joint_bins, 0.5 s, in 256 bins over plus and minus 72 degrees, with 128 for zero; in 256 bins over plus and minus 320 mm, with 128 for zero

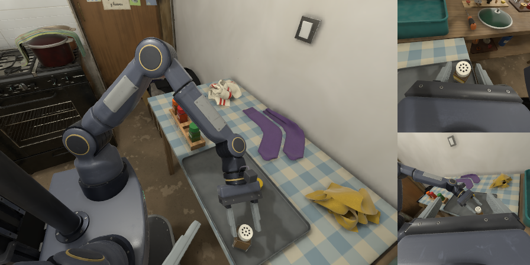R joints 32 -27 -13 125 57 75 86, 320 -266 1166, 71 64 -28, 60 -76 -24, 110. L joints -20 53 10 92 46 36 71, 441 -184 928, -10 -80 -59, -99 13 0, 57. Torso joints 481. Base. Camera 264 -300 1453, 23 67 -70, 95 -32 1

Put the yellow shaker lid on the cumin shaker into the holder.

128 128 128 128 128 128 128 255 114 123 109 106 88 154 122 132 128 128 128 128
